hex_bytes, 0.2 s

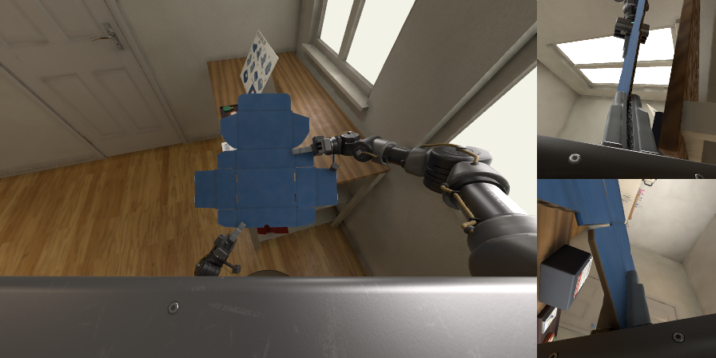R 99 505 465, -99 7 -13, 1 -83 -56, 3. L -98 652 231, 62 -43 66, -1 83 56, 3. Base. Head 0 56. Camera 1468, 0 83 56, 100 0 0

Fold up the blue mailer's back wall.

8007ED8068288096AAFFF7EB7B680766B7FE6BDFFF800800800800800
